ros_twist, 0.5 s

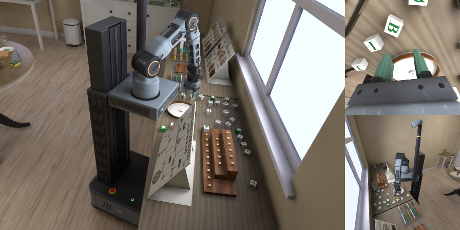R 213 365 68, 0 -1 -100, 98 -21 0, 44. Base. Camera 568 -1042 959, -25 76 -60, 92 38 10

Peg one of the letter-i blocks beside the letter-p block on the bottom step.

twist: {linear: {x: -0.101, y: 0.064, z: -0.020}, angular: {x: 0.02, y: 0.00, z: 0.21}}
gripper: {position: 0.044}
cmd_vel: {linear: {x: 0.000, y: 0.000}, angular: {z: 0.000}}
